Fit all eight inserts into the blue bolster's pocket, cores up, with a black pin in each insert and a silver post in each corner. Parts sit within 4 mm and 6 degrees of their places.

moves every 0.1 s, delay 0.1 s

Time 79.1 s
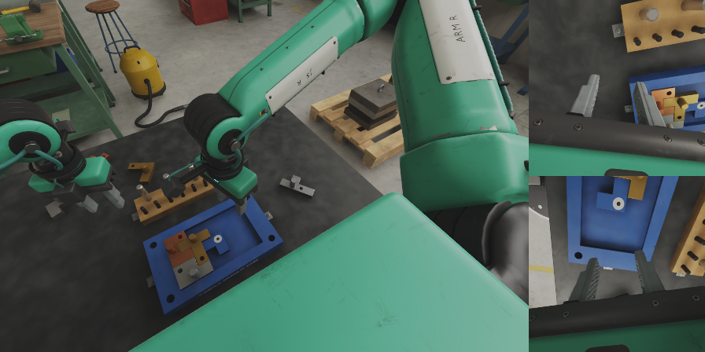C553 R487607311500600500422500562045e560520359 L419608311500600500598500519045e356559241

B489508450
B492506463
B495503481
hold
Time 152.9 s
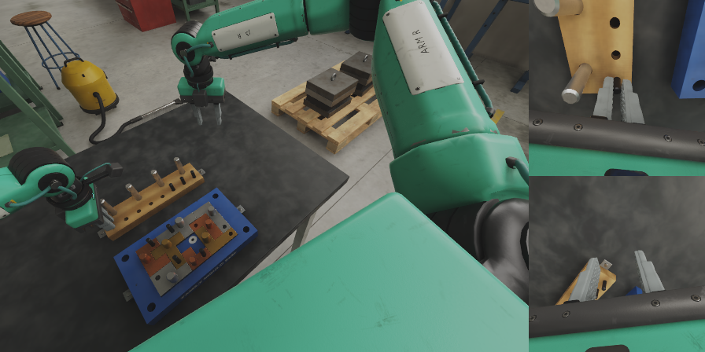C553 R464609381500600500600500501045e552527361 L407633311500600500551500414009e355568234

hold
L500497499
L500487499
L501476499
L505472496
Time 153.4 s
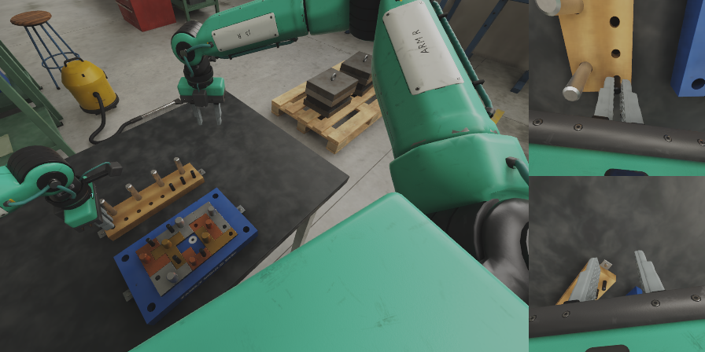C553 R464609381500600500600500501045e552527361 L406631311500600500550500414009e355567234

L510473492
L520476484
L529480476
L536484470
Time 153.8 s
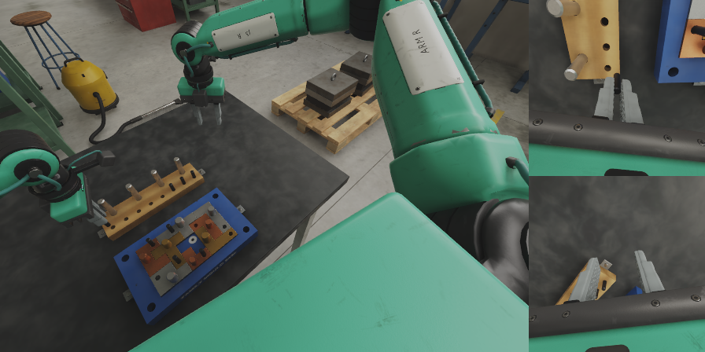C553 R464609381500600500600500501045e552527361 L411620307499600500550500414009e354562234

L539488467e500495504
L539491467e502497508
L540494467e504499513
L539500468e505501516
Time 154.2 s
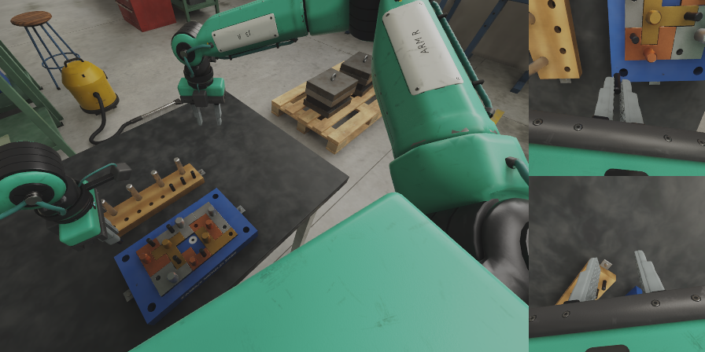C553 R464609381500600500600500501045e552527361 L427614294499600501550501414009e354560236

L536505470
L529512476
L520518483
L511519490500500499500
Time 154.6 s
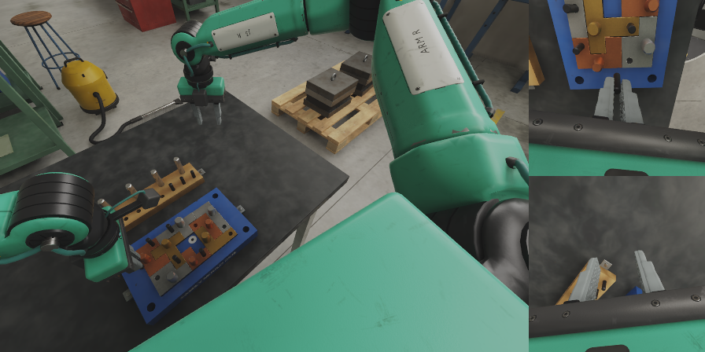C553 R464609382500600500600500501045e552527361 L442616281499600500551501414009e358562243

L504516496
L501509498
hold
hold
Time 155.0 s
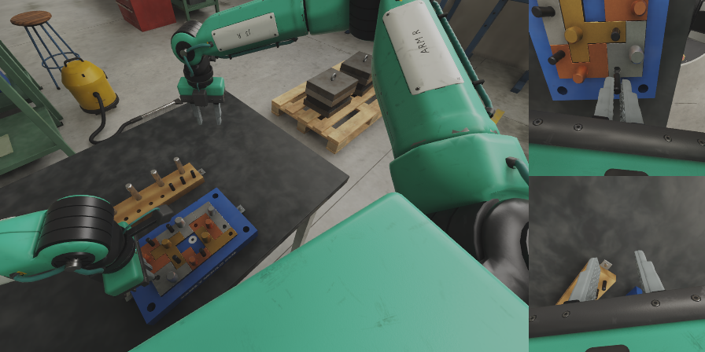C553 R464609381500600500600500501045e552527361 L445623279500600500551500414009e359567244

hold
L501500500
L502502501
L503503501
L503504501
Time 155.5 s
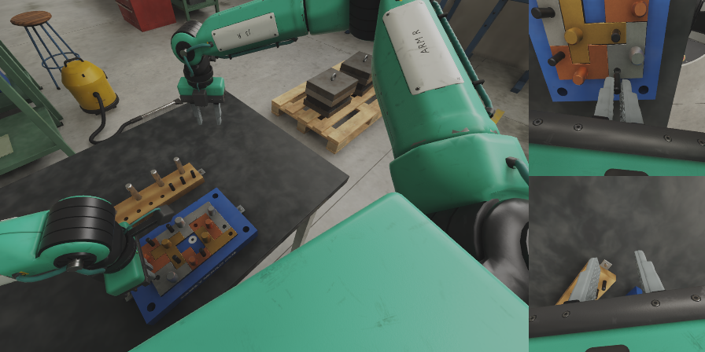C553 R464609382500600500600500501045e552527361 L445624279500600500551500414009e359567245

L502504500
L501504499
L500504499
L500504500
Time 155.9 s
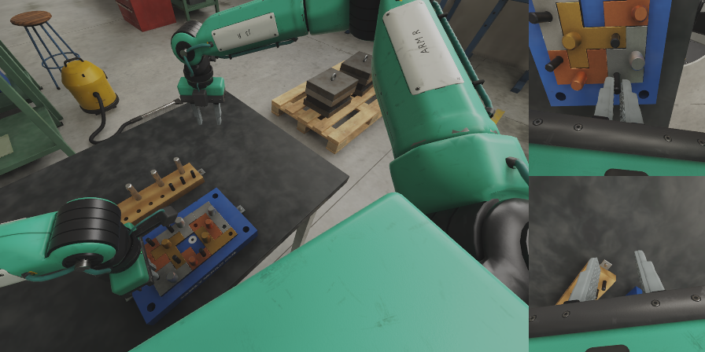C553 R464609381500600500600500501045e552527361 L446626279500600500551500414009e359569246

L501504499
L501504499
L500503499
L500502499
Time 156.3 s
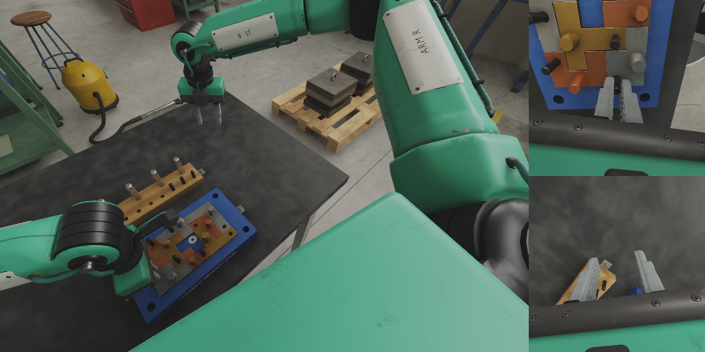C553 R464609381500600500600500501045e552527361 L446628279500600500551500414009e360570245

hold
hold
L501500499500500500510
L501500499500500500508
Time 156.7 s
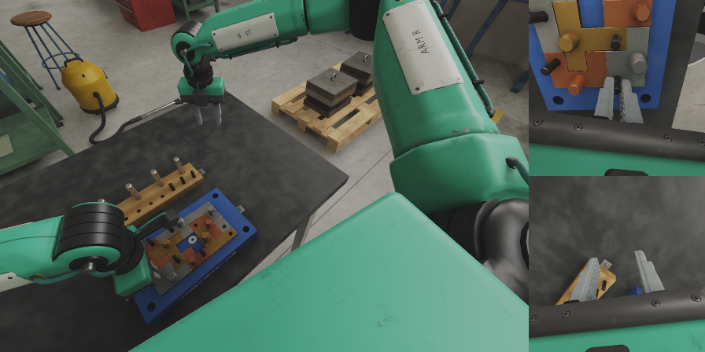C553 R464609382500600500600500501045e552527361 L446628279500600500551500414009e359570245

hold
hold
R500497498 L501496499
R499492496 L501489499
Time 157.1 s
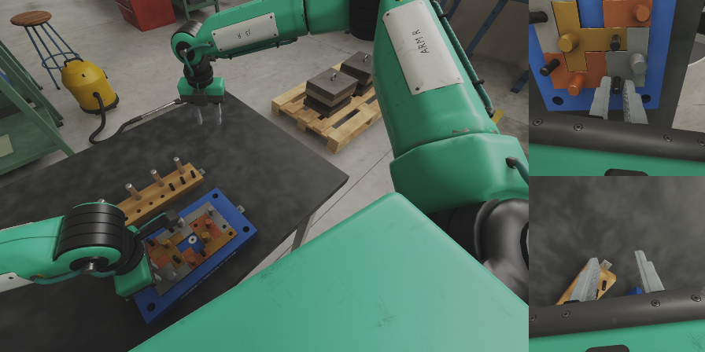C553 R464609381500600500600500501045e552527361 L446628279500600500551500414017e360570245

R497489492 L499482500
R492494484500498500500 L493480500
R487501475500497500479 L486481502500500500528
R482508467500496500500 L475482504
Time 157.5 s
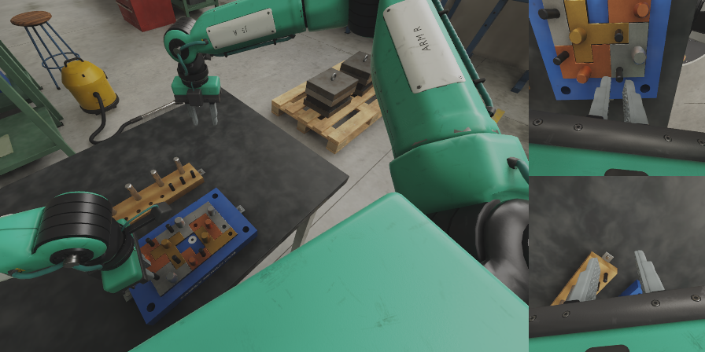C553 R461606376500600500600500503043e551525360 L444621280500600500550500414017e358567244

R479512461500495500500 L465482505
R478515460500494500500 L459483505e485483461
R478518460500494500500 L455483507e487484460
R481521463500494500500 L455485507
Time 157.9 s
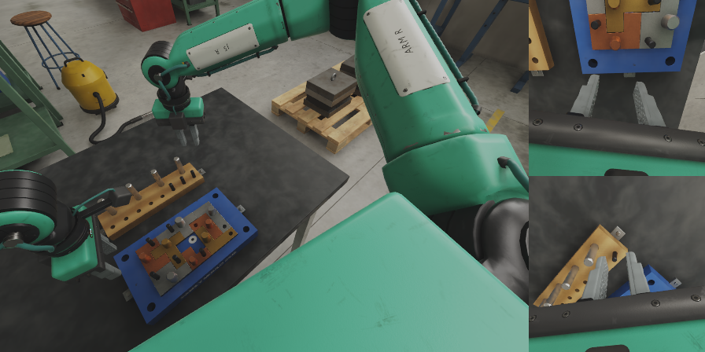C553 R452612360500600500599500511024e542526360 L428613283500600500551500414045e353560231

R483522468500495501500 L456486507
R488523475500496500500 L457487507
R492521484500497500500 L460489507500499501500
R497518492e488509499 L466493506
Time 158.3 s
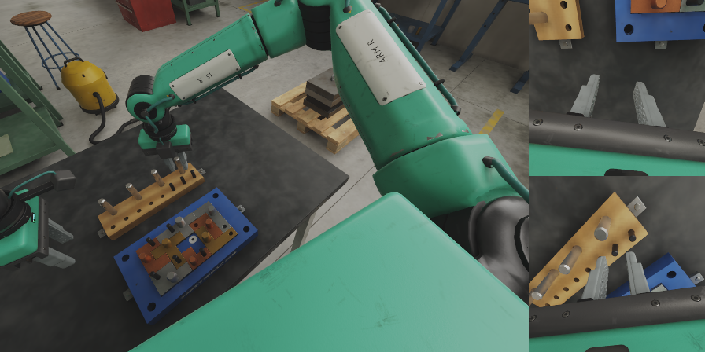C553 R445623348500600500598500518024e531530359 L408608286500600500551500414045e350556215

R500514497 L474497505
L483502503
L490504502
L496502500
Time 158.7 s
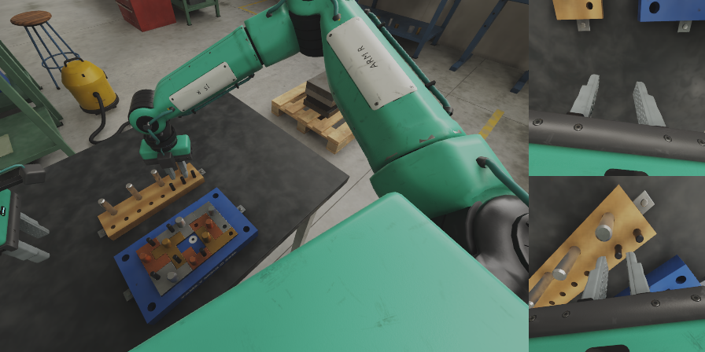C553 R445628346500600500598500518024e528532358 L397608288500600500551500414045e349556209

L500500499
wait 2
L501499500
hold
R502500500
R502500501
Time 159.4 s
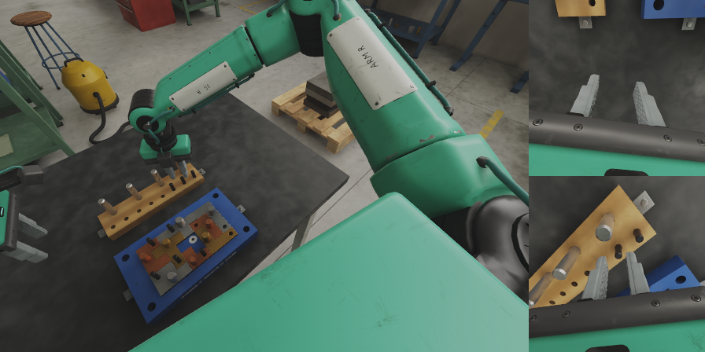C553 R445627346500600500598500518024e528532358 L396608288500600500551500414045e349556208

hold
hold
R502503500
R502507500
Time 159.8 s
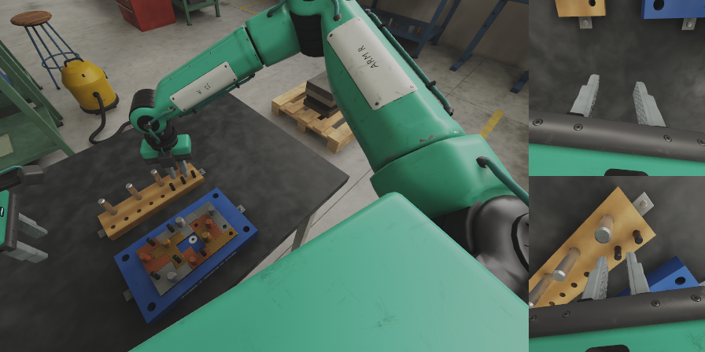C553 R445628347500600500598500518024e529532359 L396608288500600500551500414045e349556208

R502509500
R501509499500500500496
R501507499
R502505500
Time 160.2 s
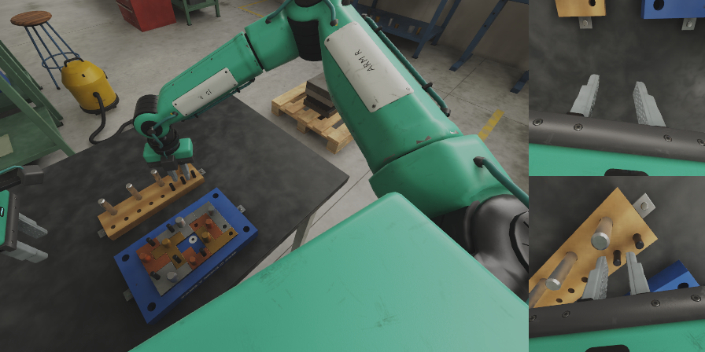C553 R445632347500600500598500518021e528535359 L396608288500600500551500414045e349556208

R502503500
hold
hold
R501499500500500501480
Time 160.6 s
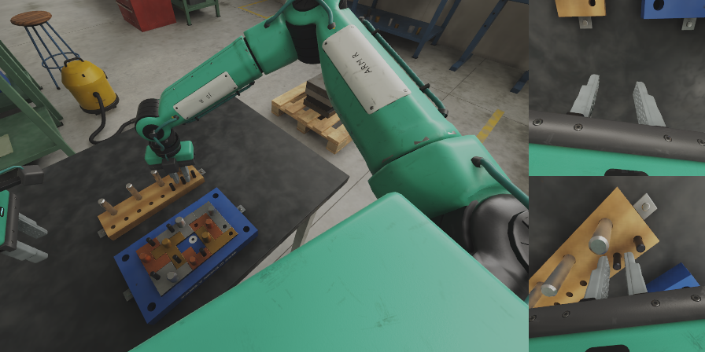C553 R445633347500600500598500518020e528536359 L396608288500600500551500414045e349556208

hold
R502500499500500500500
hold
R501498499
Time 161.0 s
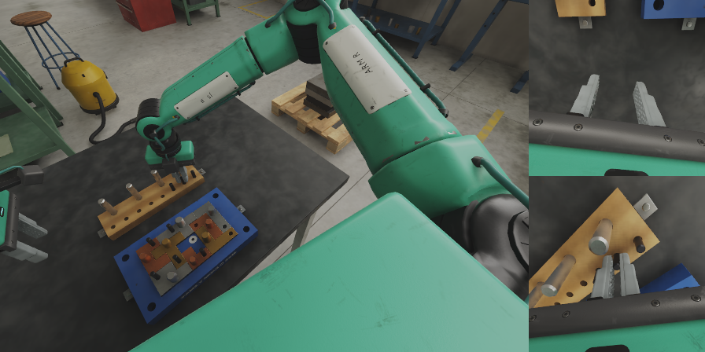C553 R445633347500600500598500518009e528536359 L396608288500600500551500414045e349556208

R501488499
R502477499
R504475497
R507478493
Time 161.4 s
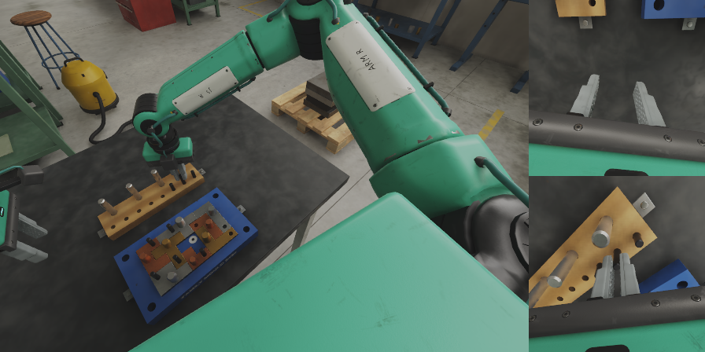C553 R445629347500600500598500518009e529533359 L396608288500600500551500414045e349556208

R516482484
R525483475
R531484468e518481498
R535486463
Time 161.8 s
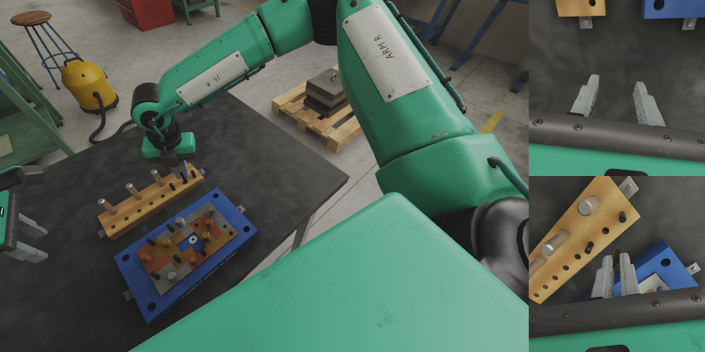C553 R451620340499600500598501518009e535527359 L396608288500600500551500414045e349556208

R537488460
R537490460
R537495461
R535501463e508492498
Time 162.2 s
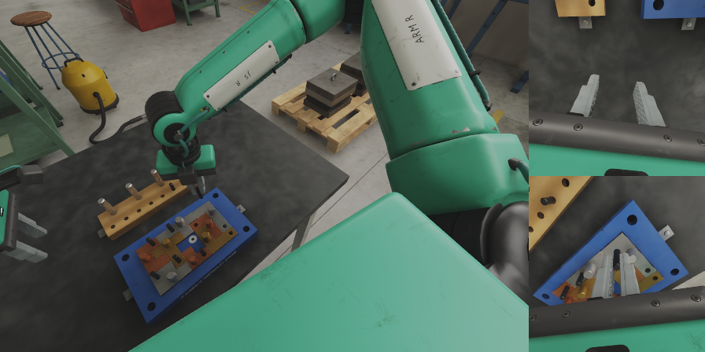C553 R467615323499600501598501518009e543518357 L396608289500600500551500414045e349556208

R528510471e501498500
R521517478e496506502
R511519488e493510503
R504517496
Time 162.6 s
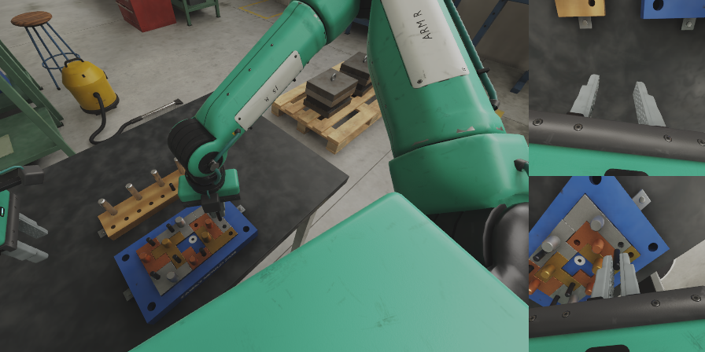C553 R479619310499600500598500518009e544517357 L396608289500600500551500414045e349557208

R502509498
R502502499
hold
hold
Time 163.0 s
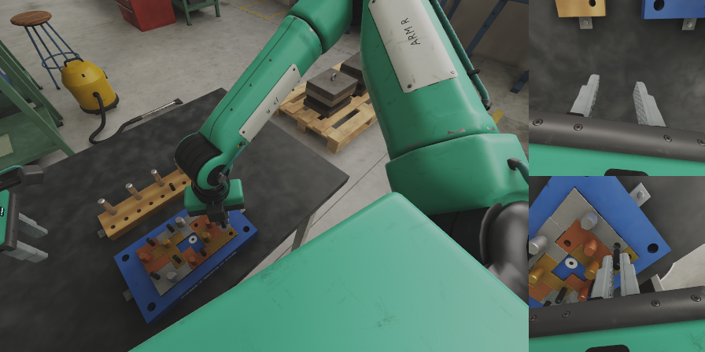C553 R480624309500600500598500518009e543520358 L396608289500600500551500414045e349556208

R501500500
R501501501
R501503503
R501504503
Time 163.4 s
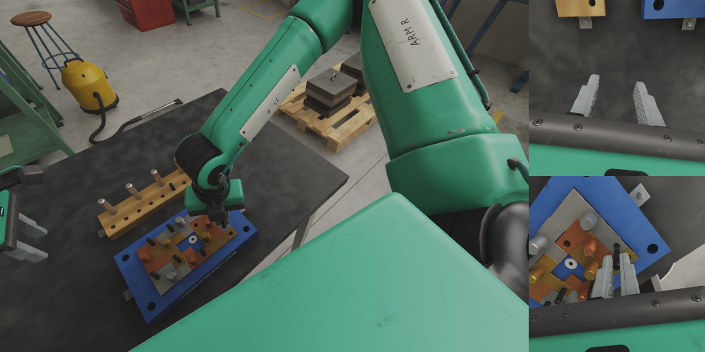C553 R480624310500600500598500518009e543520358 L396608289500600500551500414045e349556208

R501504501
R501504500
R500504500
R501504500
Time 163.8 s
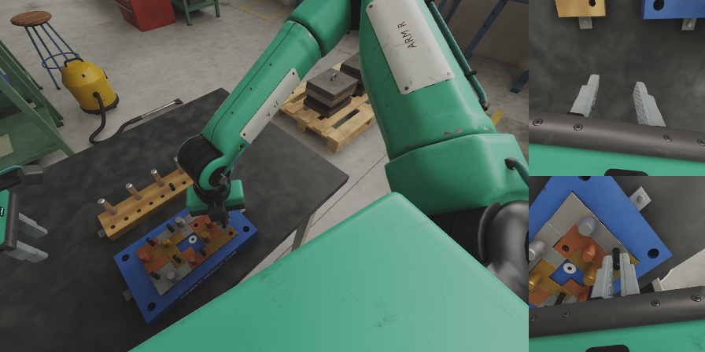C553 R480626310500600500598500518009e543522359 L396608289500600500551500414045e349556208

R501504500
R501504499
R501504499
R502503500
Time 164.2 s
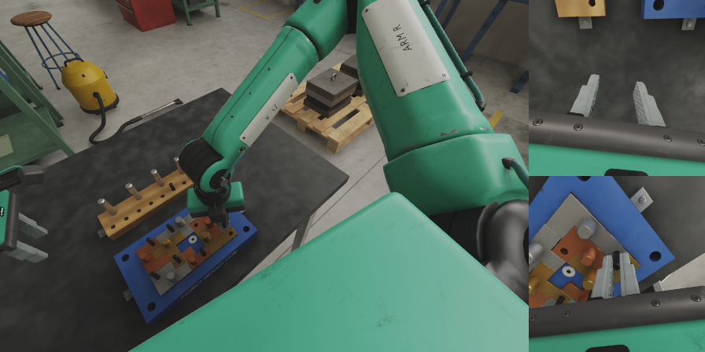C553 R480628310500600500598500518009e542523359 L396608289500600500551500414045e349556208

hold
hold
R502500500500500500510
R501500500500500500508
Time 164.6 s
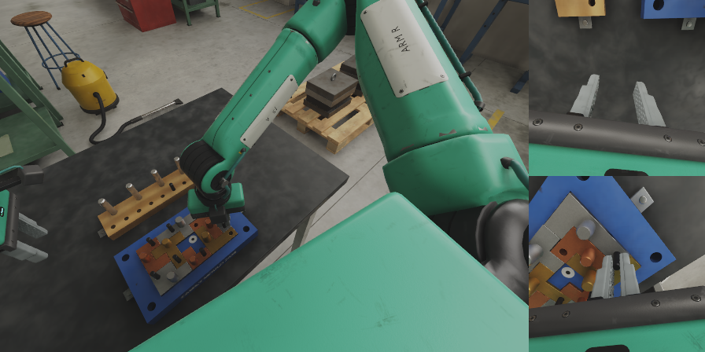C553 R480629311499600500598501518009e542524359 L396608289500600500551500414045e349556208

R501500499
hold
R502497499
R501489500
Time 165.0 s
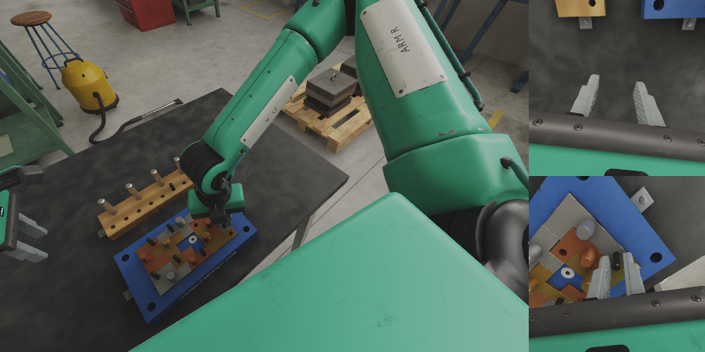C553 R480629310499600500598501518017e542524359 L396608289500600500551500414045e349556208

R500483501
R496483503
R489487508500500500507e499492497
R480492515
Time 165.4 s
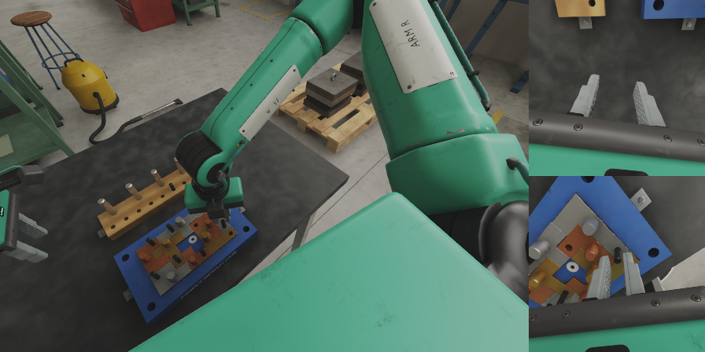C553 R479623311499600500598501518017e544521358 L396608289500600500551500414045e349556208

R472495521
R466498526
R463500528
R462501528
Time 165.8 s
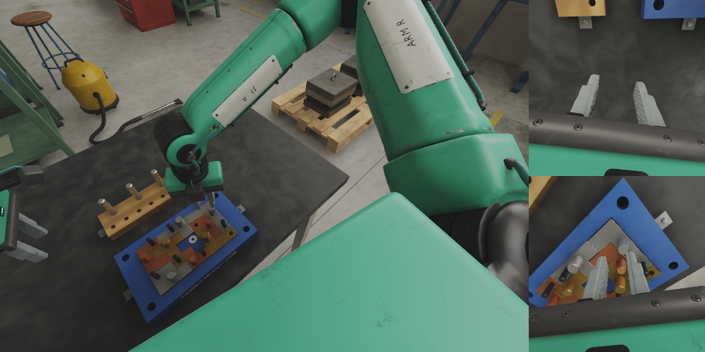C553 R467621320500600500598500518024e539521358 L396608289500600500551500414045e349557208

R463503528e477511498
R464504527
R468505524
R473506521
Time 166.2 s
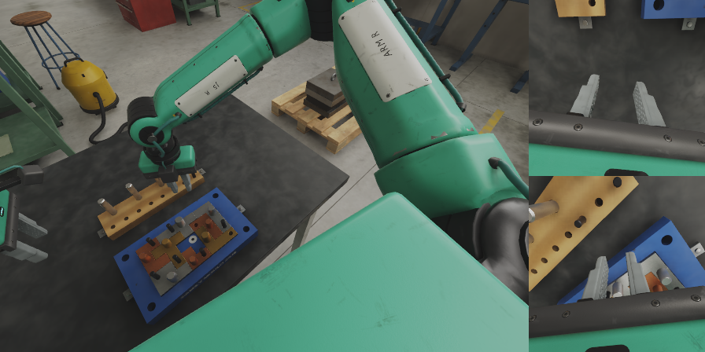C553 R450622333500600500598500518024e530526357 L396608289500600500551500414045e349556208

R479508516
R486509510
R493508506
R498504502
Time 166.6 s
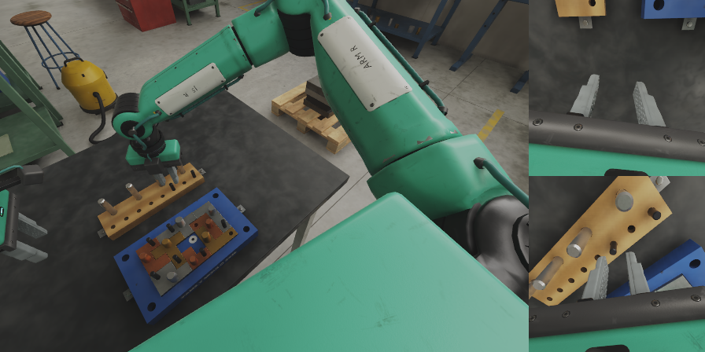C553 R439626340500600500598500518024e523532356 L396608288500600500551500414045e349556208

hold
hold
R501499500
R501500500
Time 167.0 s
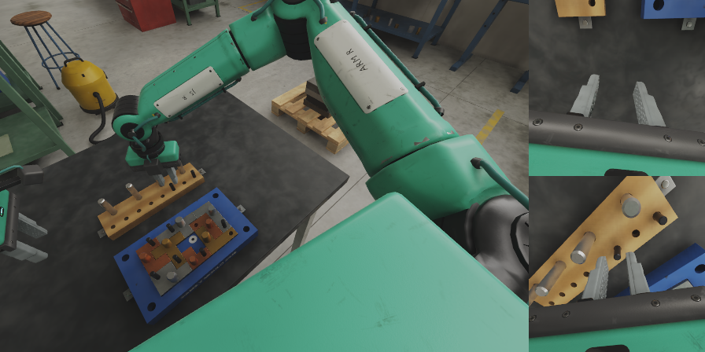C553 R439628341500600500598500518024e522533356 L396608288500600500551500414045e349556208

R501504500
R502508500
R502509500
R501508500500500500496
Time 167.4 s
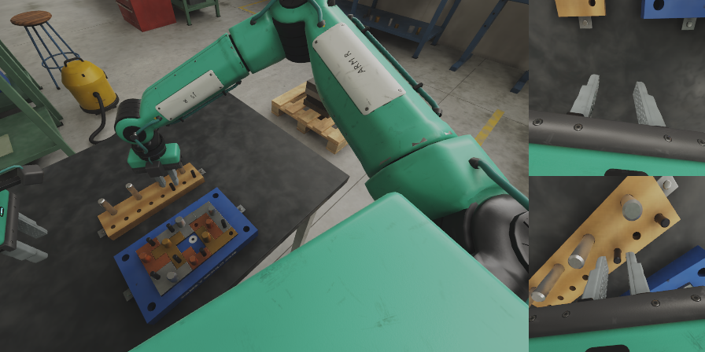C553 R439630341500600500598500518024e522534357 L396608288500600500551500414045e349556208

R501507499
R502505499
hold
R502500500
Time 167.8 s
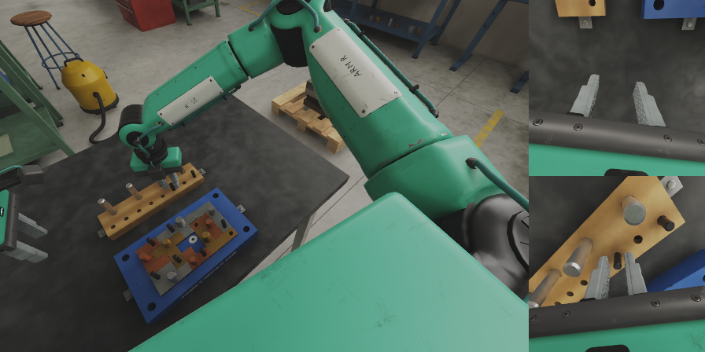C553 R439633341500600500598500518020e521536357 L396608288500600500551500414045e349556208

R501500500500500500480
hold
R501499499
hold
R501496499
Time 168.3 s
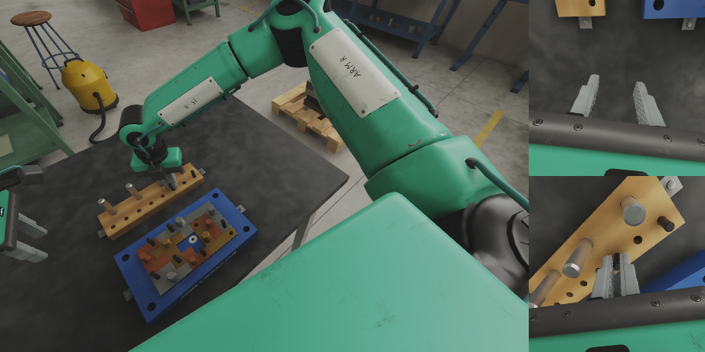C553 R439633341500600500598500518009e521536357 L396608288500600500551500414045e349556208

R502487499
R502480499
R504480496
R508482491
